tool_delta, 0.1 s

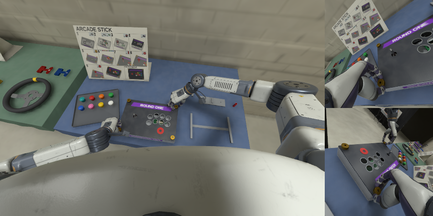R 89 649 359, 1 100 0, -98 1 -22, 19, tips 15 31 124, 24 64 125, 6 66 125, -10 40 65, -22 39 59. L -248 649 210, 0 100 0, 15 0 -99, 17, tips 16 -31 124, 24 -63 125, 6 -62 125, -10 -40 64, -21 -39 58. Base. Head -3 62. Camera 728, 0 88 47, 100 0 0

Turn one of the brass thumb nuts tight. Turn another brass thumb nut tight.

R500500500499500541484t502510497i499494498m499493498r500500497l501500497 L500499499500500541485t500486496i499507498m500506498r500500497l501500498 B500500500
